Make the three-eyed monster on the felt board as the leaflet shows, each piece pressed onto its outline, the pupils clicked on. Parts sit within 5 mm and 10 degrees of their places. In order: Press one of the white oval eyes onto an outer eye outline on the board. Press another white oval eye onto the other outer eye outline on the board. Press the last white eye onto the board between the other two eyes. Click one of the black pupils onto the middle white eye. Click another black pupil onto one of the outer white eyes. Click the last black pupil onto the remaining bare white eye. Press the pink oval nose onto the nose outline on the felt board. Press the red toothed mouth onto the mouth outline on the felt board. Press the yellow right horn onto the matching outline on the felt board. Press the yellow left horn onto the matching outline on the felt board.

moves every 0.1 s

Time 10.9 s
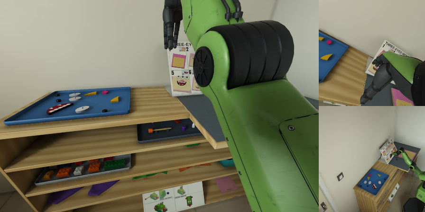C526 R508499363500600500499500600096t515488623i521606624m504606625r487607622e525505294 E499526

hold
R500499500
R500496500e500496500
R500492500e500493501
R500488500e500488501
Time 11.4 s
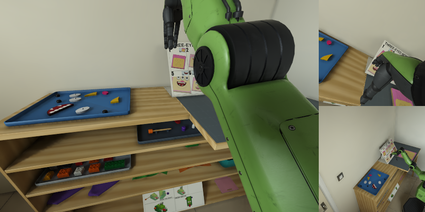C526 R508499363500600500499500600096t515488623i521606624m504606625r487607622e525505294 E499526

R500484500e500484500
R500480500e500480500
R499477500e500476498
R499474500e500472495
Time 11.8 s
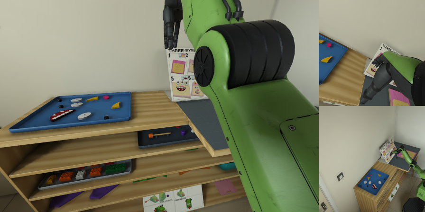C526 R508499363500600500499500600096t515488623i521606624m504606625r487607622e525504293 E499526

R499471500e500468492
R500471500e500469493
R500473501e500473496
R500475502e500476500
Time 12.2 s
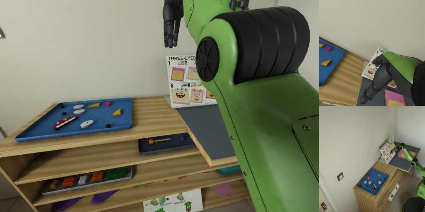C526 R508497363500600501499499600096t515488623i521606624m504606625r487607622e525502291 E499526

R500475501e500476500
R500475501e500476500
R499475500e500476500
R499476501e500477500
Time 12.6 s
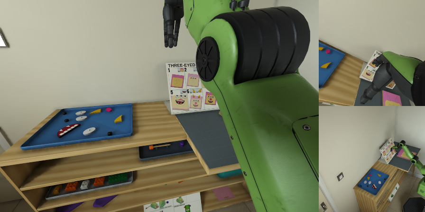C526 R508497363500600501499499600096t515488623i521606624m504606625r487607622e525502291 E499526

R499475501e500476500
R500475501e500476499
R500474500e500475499
R500474501e500476499
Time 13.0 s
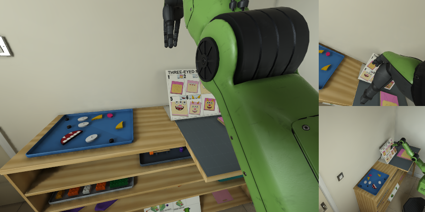C526 R508498363500600501499499600096t515488623i521606624m504606625r487607622e525502291 E499526

R500474501e500475499
R500475501e500476499
R499476501e500478501
R499475501e500476499
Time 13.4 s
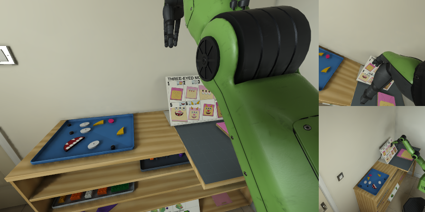C526 R508497363500600501499499600096t515488623i521606624m504606625r487607622e525503291 E499526

R499475501e500475499
R500474500e500476499
R500476500e500477501
R500475501e500476500
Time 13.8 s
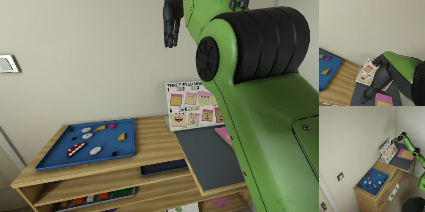C526 R508497363500600501499499600096t515488623i521606624m504606625r487607622e525501291 E499526

R500475501e500476499
R500474500e500476499
R500476500e500477500
R499475501e500476499
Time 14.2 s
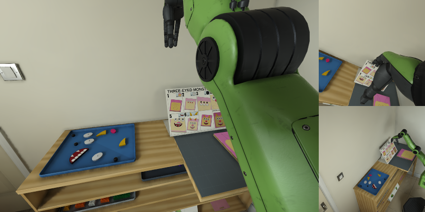C526 R508498363500600501499499600096t515488623i521606624m504606625r487607622e525503291 E499526

R499475501e500476499
R499474501e500475499
R500476500e500478501
R500479501e500482506
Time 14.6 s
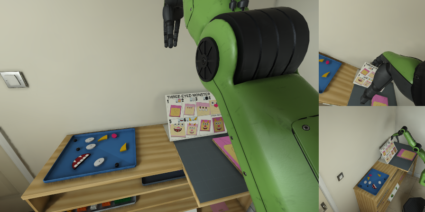C526 R508498363500600501499499600096t515488623i521606624m504606625r487607622e525503292 E499526

R500484501e500489509
R500489501e500492506
R500493500e500494502
Re500496499
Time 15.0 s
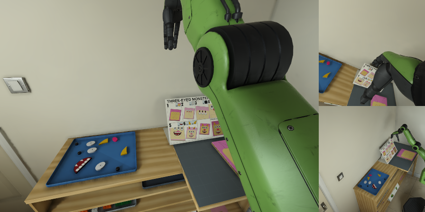C526 R508499363500600500499500600096t515488623i521606624m504606625r487607622e525505294 E499526

R500498499
hold
hold
hold
E498505
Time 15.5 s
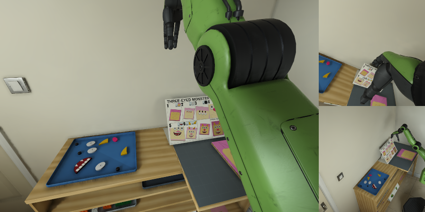C526 R508499363500600500499500600096t515488623i521606624m504606625r487607622e525505293 E499526

E492526
E484553
E478574
E477575
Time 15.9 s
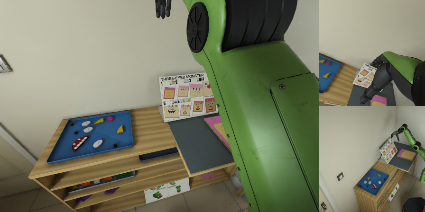C538 R499494365500600500493500600096t515488623i521606624m504606625r487607622e521500296 E496538

E484553
hold
hold
hold
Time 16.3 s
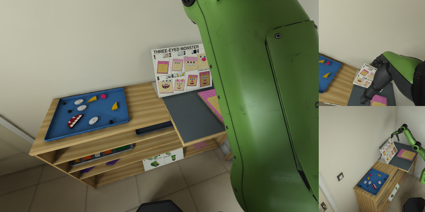C546 R494491366500600500489500599096t515488623i521606624m504606625r487607622e518497298 E493546

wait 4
Ri499500500m500493500r500499500
Ri497500500m500467494r500480501
Ri495500500m501445473r501448487
Ri495500500m502450457r502438457
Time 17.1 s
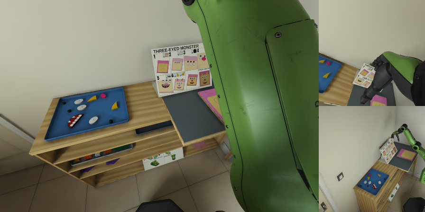C546 R493491366500600500488500599085t515488623i518605624m504571617r488581621e518497298 E493546

Rm502473461r502459447
hold
Rm501497492r501498487
Rm500500495r501500495
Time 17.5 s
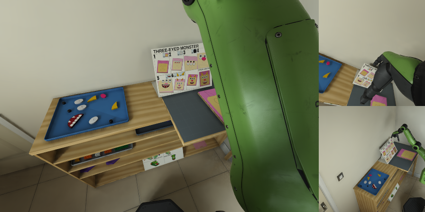C546 R493491366500600500489500599072t515488623i515605624m506543578r490540569e518497298 E493546

hold
hold
hold
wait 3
R501507506499500501500t500503501i500492502
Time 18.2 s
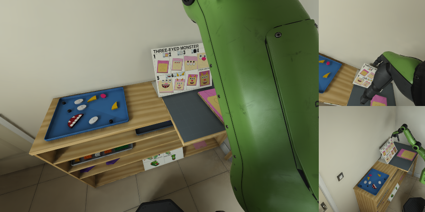C546 R494491366500600500488500599072t515488623i515605624m506544575r490540566e518497298 E493546

R502515513499501502500t500511502i500483502
R504527522498502504500t500511501i500484501
R505536527498503505500t500512500i500489500
R506543529498503505500t500510500i500497500
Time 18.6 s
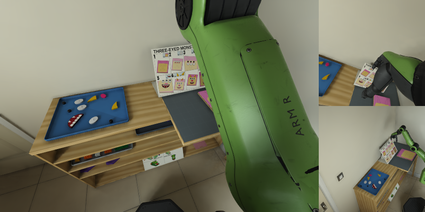C546 R495501374495600498491501600051t515500625i515587625m506544575r491540566e519507307 E493546

R507545528498503505500t500511500i500495500
R508546525498503505500t500505500
R508548522499504505500t500503500i500496500
R509549519499504504500t500503500
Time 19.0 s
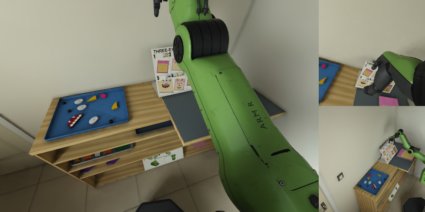C546 R497519384488599497496503600039t515509625i515583626m506544575r491540566e520527317 E493546

R510550516499504504500t500506500i500493500m500500499r500500499
R511550513499504504500t500501500i500499500
R512551510500505504500t500505499i500494499
R512551508500505503500t500499500i500503500
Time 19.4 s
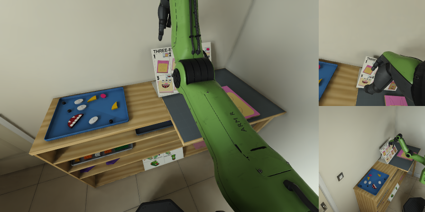C546 R501538389483599496501504600034t515512625i515579626m506544574r491540566e523548322 E493546

R512552506500505503500m500500501r500500501
R512551504500505503500
R512552502500505503500
R513552500501505502500
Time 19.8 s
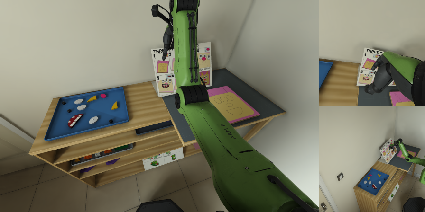C546 R506562392478598499509503600035t515512625i515581626m506544575r491540566e526569321 E493546

R513552499501505502500
R512552498501505502500
R512552497501506502500
R513551496501506502500
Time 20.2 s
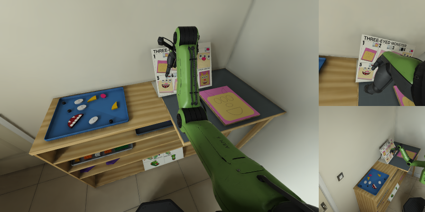C546 R511583391475597502516502599036t515512625i515581626m506544575r490540566e529589316 E493546

R513551495502506502500
R512552494502505502500
R512552492502505502500
R513550492501505502500
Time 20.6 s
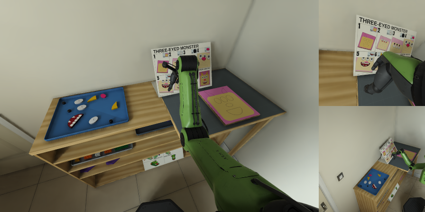C546 R516604389472596507524500597036t515512625i515581626m506544575r490540566e533605306 E493546

R512547492501505502500
R510537493501504501500
R507526495501503501500
R504513497
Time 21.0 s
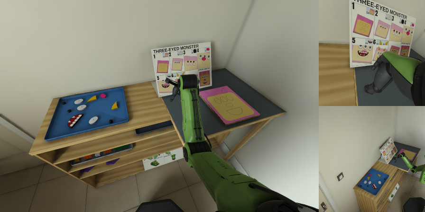C546 R520620386471595510530499595036t515512625i515581626m506544575r490540566e536615297 E493546

R501505499
hold
R500500500500500500500
B500500501
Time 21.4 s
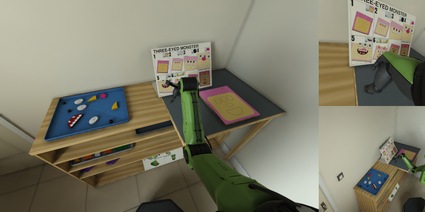C546 R521621386471595510530499595036t515512625i515581626m506544575r490540566e537616296 E493546

B500500509
B500500524
R499500500 B500500542
R498500501 B500500557
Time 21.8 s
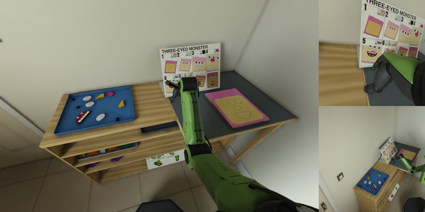C546 R520621386471595510530499595036t515512625i515581626m506544575r490540566e538616295 E493546

R498500501 B500500567
B500500571
B500500570
B500500565
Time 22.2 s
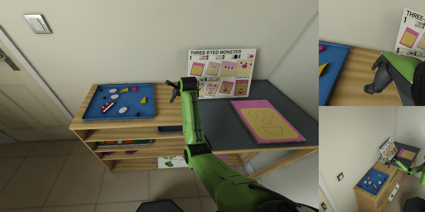C546 R520621386471595510530499595036t515512625i515581626m506544575r490540566e537616296 E493546

B500500555
B500500540
B500500522
R501500499 B503500512
